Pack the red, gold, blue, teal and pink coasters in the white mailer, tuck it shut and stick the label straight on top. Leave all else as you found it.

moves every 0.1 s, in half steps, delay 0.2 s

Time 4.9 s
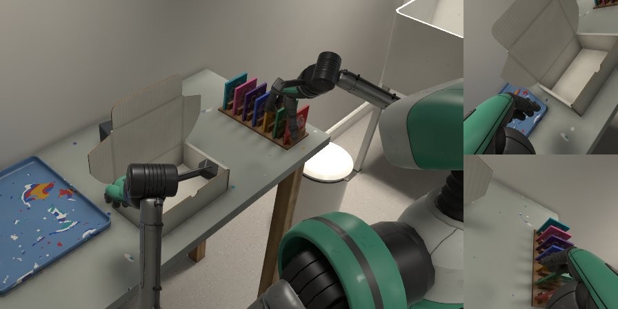C539 R544683510501600500455500589096t515488623i521606624m504606625r487607622l472604602e635664476 L472679417501600499545499411096t515512623i521394624m504394625r487393622l472396602e491692339

hold
R503500499 L502500501
R506500502 L502500504 B500500502
R512500503500502500500 L504498508500502500500 B501501505
R518498502500504500500 L508498510500504500500 B502501507
R521498505500504500500 L510500514500504500500 B502501509
R525500506500504500500 L512500518500504500500 B502502511
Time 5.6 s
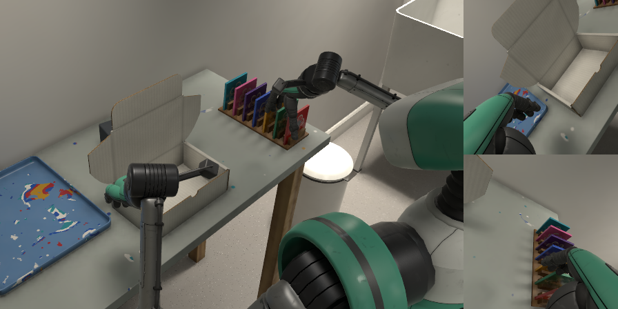C539 R545683510501600500455500589096t515488623i521606624m504606625r487607622l472604602e635664476 L472679417501600499545499411096t515512623i521394624m504394625r487393622l472396602e490691339

R533500506500506500500 L515498520500506500500 B502502513
R537500507500506500500 L516500522500506500500 B503502515
R541500508500506500500 L519500524500506500500 B503502517
R546500510498508499500 L521500529500508500500 B503503519
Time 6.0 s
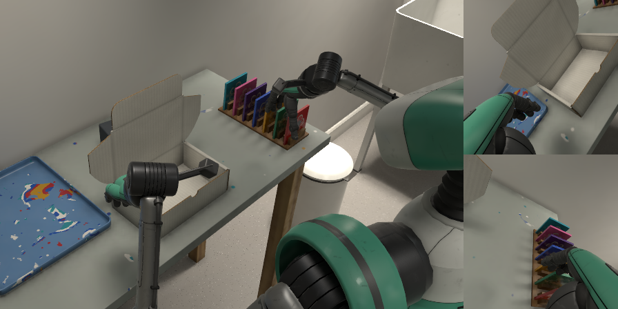C539 R545683510500600500456500590096t515488623i521606624m504606625r487607622l472604602e635665478 L472679417501600499545499411096t515512623i521394624m504394625r487393622l472396602e489690338

R545498510498508499500 L522498530501508498500 B503503520
R549498509500508500500 L523498532501508498500 B504503521
R554500511500510500500 L524500533502510501500 B504503522
R555500513500510500500 L525500535502510501500 B504503523
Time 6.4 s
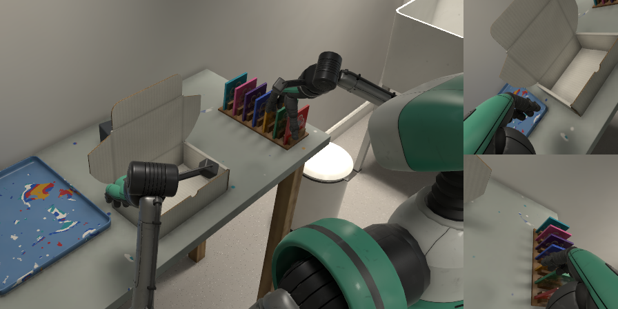C539 R545683510500600500455500589096t515488623i521606624m504606625r487607622l472604602e635666481 L472679417501600499545499411096t515512623i521394624m504394625r487393622l472396602e487688335

R556500512500510500500e549492499 L528498535500508500500 B504504524
R558500510500510500500 L527498536500508500500 B505504524
R558500511499510499500 L525500535501510499500 B505504524
R555500512499508499500 L526500537501510499500 B504503524
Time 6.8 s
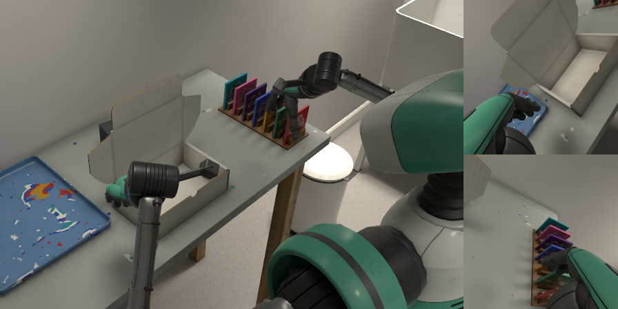C539 R545683510500600500456500590096t515488623i521606624m504606625r487607622l472604602e636666484 L473679417500600499545499411096t515512623i521394624m504394625r487393622l472396602e484687333

R556500512500508500500 L528500537500510500500 B504503524
R558498512500510500500 L527498535500510500500 B504503524
R556498511500510500500 L525498534500510500500 B504504523
R552500511499508498500 L523500533502508499500 B504503522
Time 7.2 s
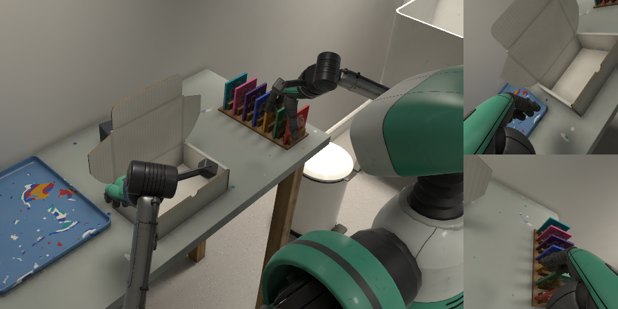C539 R545683510500600500455500589096t515488623i521606624m504606625r487607622l472604602e636664487 L472679417501600499545499411096t515512623i521394624m504394625r487393622l472396602e482686332

R547500510500508497500 L523500530502508499500 B504503521
R546500509500508500500 L521500529501508502500 B504503520
R543498509500508500500 L520498528501508502500 B503503518
R539498508500506500500 L518498524500506500500 B503502516
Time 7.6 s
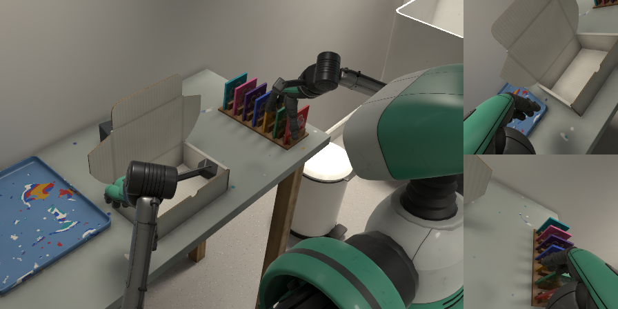C539 R545683510501600500455500589096t515488623i521606624m504606625r487607622l472604602e637662489 L472679417501600499545499411096t515512623i521394624m504394625r487393622l472396602e481686332

R535498506500506500500 L517500520500506500500 B503502514
R532500506 L514500519 B502502513
R523500505499504498500 L512500516500504500500 B502502511
R519500503499504498500 L508498511 B501501508
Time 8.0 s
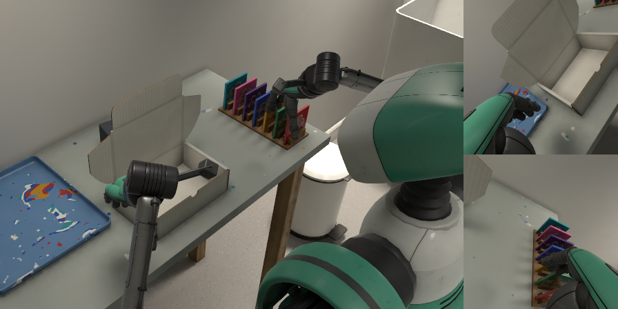C539 R545683510500600500455500590096t515488623i521606624m504606625r487607622l472604602e638659490 L472679417500600499545499411096t515512623i521394624m504394625r487393622l472396602e480686332

R514500503 L506498508502502499500 B501501506
R509500503 L505500507502502499500 B501500504
R506498501 L504500502500502500500
hold
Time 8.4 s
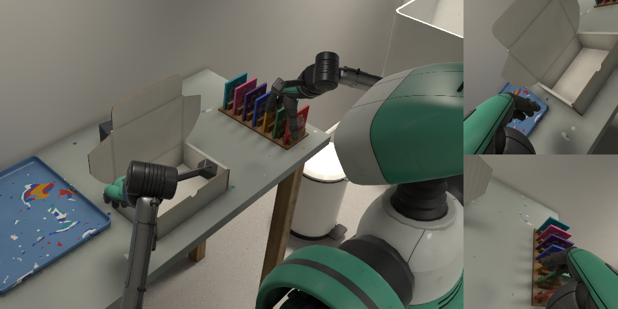C539 R545683509501600500455501589096t515488623i521606624m504606625r487607622l472604602e638657490 L472679417501600499545499411096t515512623i521394624m504394625r487393622l472396602e480686332

hold
L502498499
hold
hold
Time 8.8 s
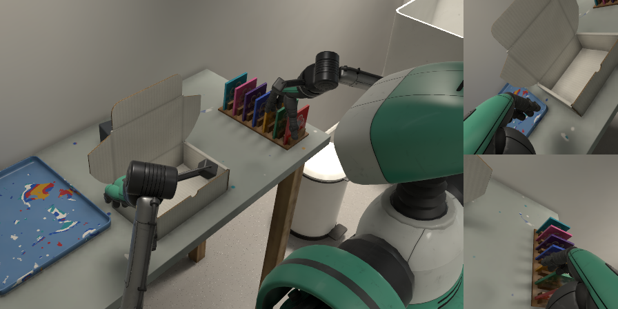C539 R545683510501600500455501589096t515488623i521606624m504606625r487607622l472604602e638656490 L472679417501600499545499411096t515512623i521394624m504394625r487393622l472396602e480686332

hold
R504492507500498500500t500505501i500495501m500495500r500495500l500497502 L484488501505492504500
R509482513501494502500t500510501i500490501m500489500r500489500l500492504 L467474501510484508500
R513474520502490503500t500511501i500488501m500488500r500488500l500491504 L452462501514476510500
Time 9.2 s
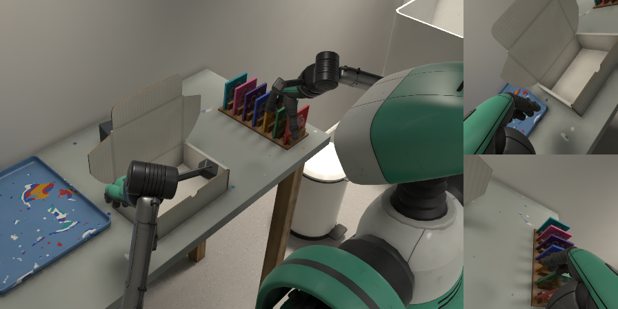C539 R545683510501600500455501589096t515488623i521605624m504606625r487606622l472604602e638656490 L472679417500600499545499411096t515512623i521394624m504394625r487393622l472396602e480686332

R517474525504488502500t500513500i500488500m500488500r500488500l501492504 L442456500516470513500
R517478529504486502500t500512500i500489500m500488500r500488500l501494503 L436454502517468515500
R518486531502486503500t500512500i500489500m500488500r500488500l500490502 L439454502517470515500
R520496533502486503500t500513500i500489500m500488500r500488500l500490501 L449460503515474512500
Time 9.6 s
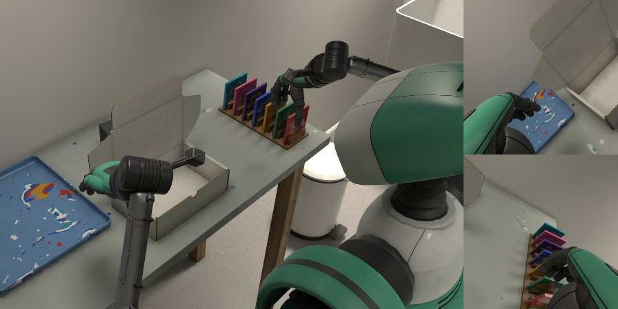C539 R547679514500600501449499586076t515501624i521592626m504593625r488593622l472595607e643653489 L463672417493599508559511420096t515512623i521394624m504394625r487393622l472396602e479684332

R520504533504486502500t500511500i500489500m500488500r500488500l500489500 L461470502513478508500
R521510532505486504500t500510500i500488500m500488500r500488500l500488500 L477484501507488507500
R521512532503486505500t500509500i500487500m500488500r500488500l500487500 L493494500502496503500
R521516532502486503500t500509500i500489500m500489500r500490500l500488500
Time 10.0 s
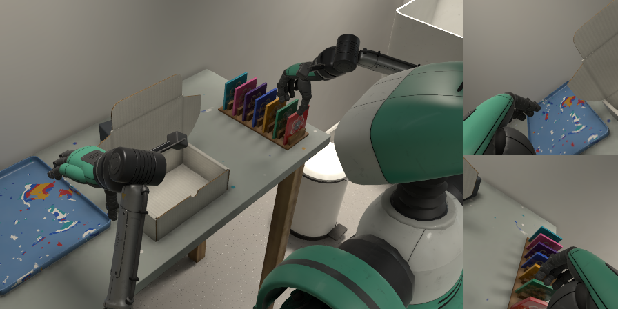C539 R551678522497600504439495579042t515518624i521575626m504575625r488575622l473580609e650647486 L450663419482597517572525436096t515512623i521394624m504394625r487393622l472396602e477681333

R520518533504486502500t500509500m500495500r500494500l500495500
R520520533504486502500t500504500m500496500r500497500l500495500
R518518531502486503500t500504500
R516516528502488503500t500505498i500496499m500497499
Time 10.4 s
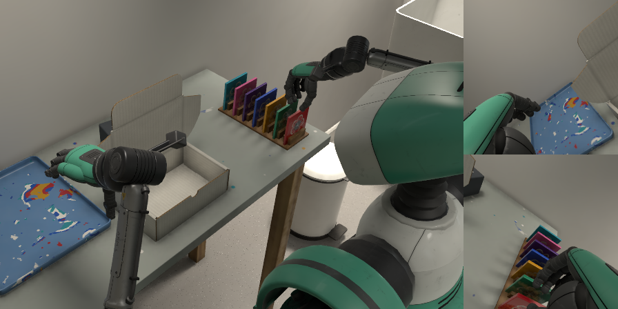C539 R556681529495600506431492572020t515529625i521563626m504564626r488564622l472568609e656640482 L450663419481597517572526436096t515512623i521394624m504394625r487393622l472396602e477681334

R512510521502490503500t500502500i500499500m500500499
R507506510i500501500m500501500
Ri500502500
R500500500
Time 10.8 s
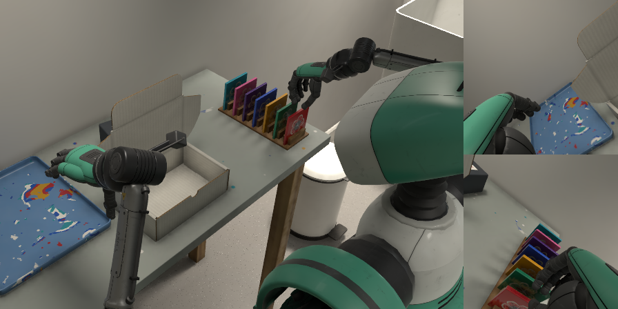C539 R559684534492599507426490566014t515532624i521561625m504562625r488563622l472565609e658637480 L450663419481597517572526436096t515512623i521394624m504394625r487393622l472396602e477681334

hold
R500502500
R496518498
R493536497502500499500
R496542498
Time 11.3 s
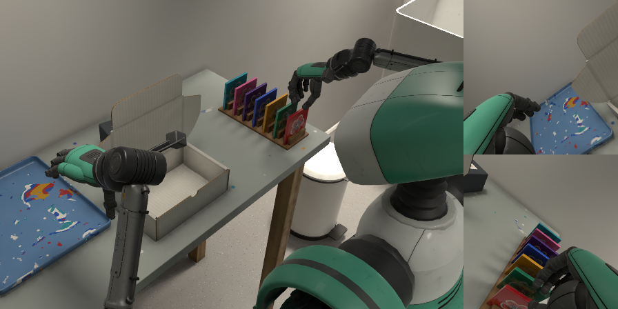C539 R559685534492599507426490566016t515531625i521562625m504563625r488563622l472565609e658637480 L450663418481597517572526436096t515512623i521394624m504394625r487393622l472396602e477681334

R500538500
R500524500
hold
R500502500
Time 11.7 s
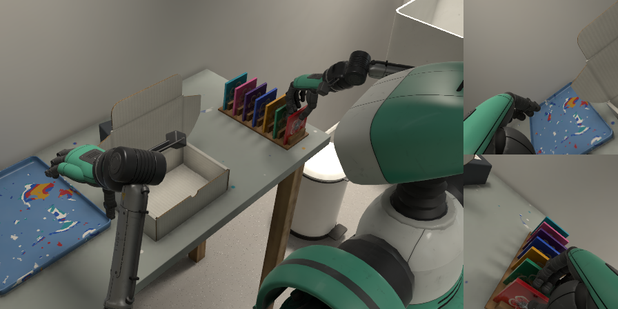C539 R558693534493599507426490566015t515531625i521562625m504561625r488563622l472565609e657639481 L450663419481597517572526436096t515512623i521394624m504394625r487393622l472396602e477681334

hold
Rt500504500i500498500m500499501r500497500l500497500
Rt500506500i500496500m500496501r500494500l500495500
Rt500506500i500495500m500496500l500495500
Rt500505500i500495500m500494500r500494500l500495500
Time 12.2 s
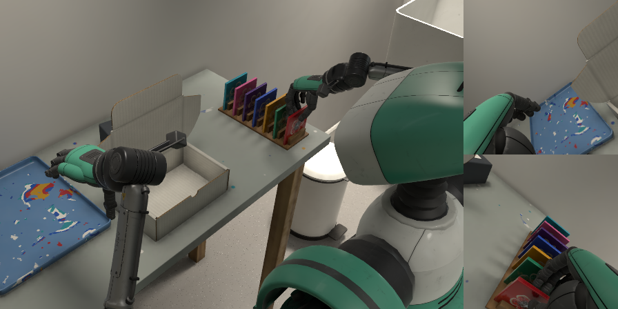C539 R558694534492599507426489566013t515533625i521561625m504560625r488561622l472563609e657639481 L450663418481597517572526436096t515512623i521394624m504394625r487393622l472396602e477681334

Ri500495500m500494500r500494500l500495500
Rt500500499i500495500m500500499r500499499l500495500
Rt500501499i500494500m500501499l501496500
Rt500509498i500498499m500497499r500498499l501495500
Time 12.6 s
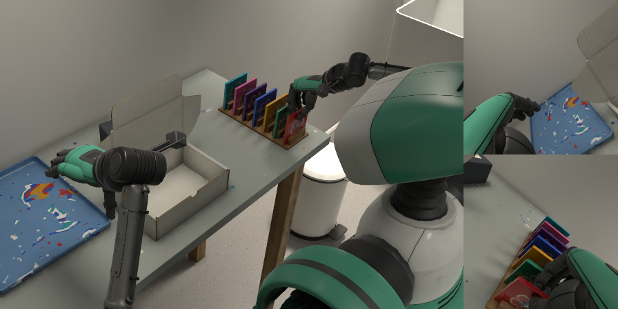C539 R558694534493599507426490566005t515536625i521556626m504555626r487555622l472556609e657639481 L450663418481597517572526436096t515512623i521394624m504394625r487393622l472396602e477681334

Rt501517495i499496497m500494499r500499500l500498500
Rt502523492i499493496m500493498r500499500
R500498500r501498499l501498499
R500480500i500492497
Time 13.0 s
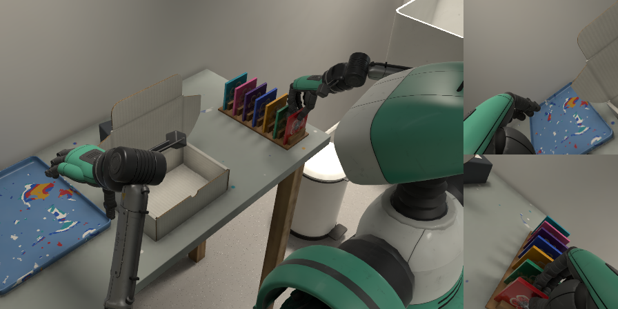C539 R558694534493599507425490566003t515537625i521554625m504554626r487555622l472553610e657639481 L450663418481597517572526436096t515512623i521394624m504394625r487393622l472396602e477681334

R497460495
R477444472500496500500t502520493
R453440447499490496500
R433448425501482490500
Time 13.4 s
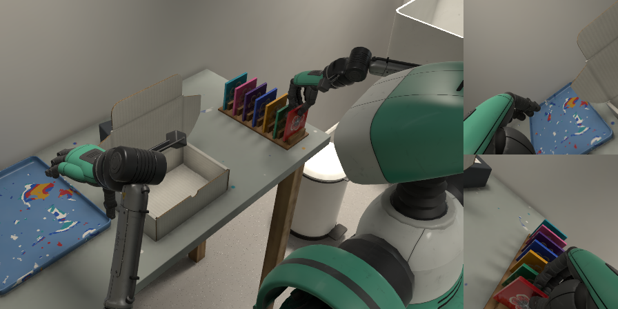C539 R557689533493599507425490566002t515537625i521554625m503554626r488555621l472552609e657638481 L450663419481597517572526436096t515512623i521394624m504394625r487393622l472396602e477681334

R423458414501474487500
R422466415502464482500i499490496m501493497e408568542
R427468424502456477500
R434472431500452476500
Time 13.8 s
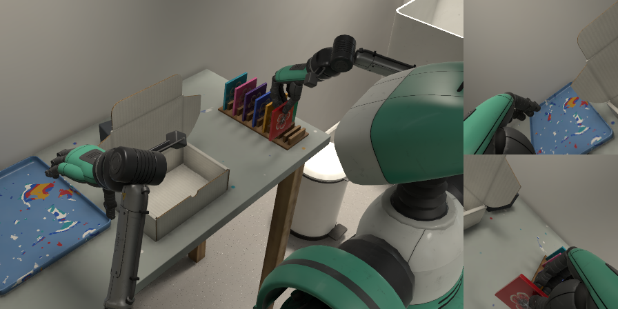C539 R543679517499600507415495553002t516538625i521556626m503554626r488554621l473551609e648649487 L450663419481597517572526436096t515512623i521394624m504394625r487393622l472396602e477681334

R438480436500452476500
R437486441503452476500
R434490445503452476500
R432494449500452476500
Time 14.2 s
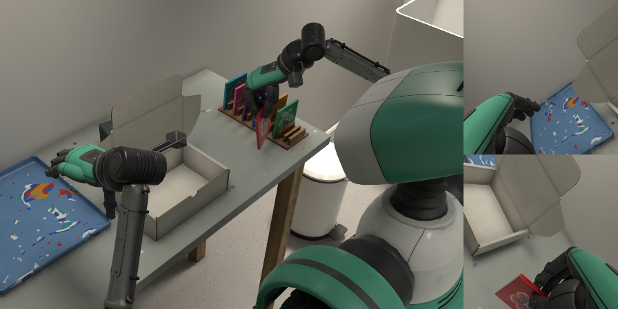C539 R529674503514598510403512521002t516538625i521556626m504554626r488554621l473551609e625658494 L450663419481597517572526436096t515512623i521394624m504394625r487393622l472396602e477681334

R431498450500452476500
R429502451503452476500
R428504454503452476500
R428506457502452477500
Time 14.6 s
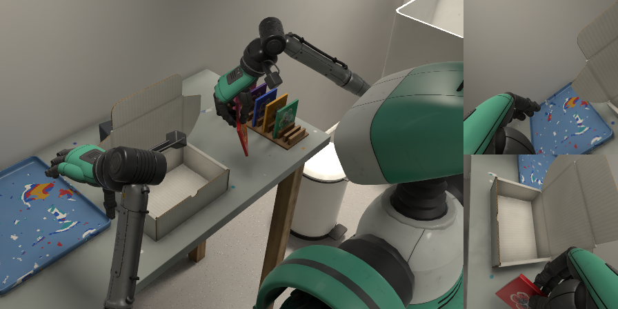C539 R515673492527594519406530486002t516538625i521556626m504554626r488554621l473551609e601658494 L450663419481597517572526436096t515512623i521394624m504394625r487393622l472396602e477681334

R428508457502452477500
R428508454503452476500
R431506455503454476500
R441506462501460480500t500519493m500492496r499500500e421456447
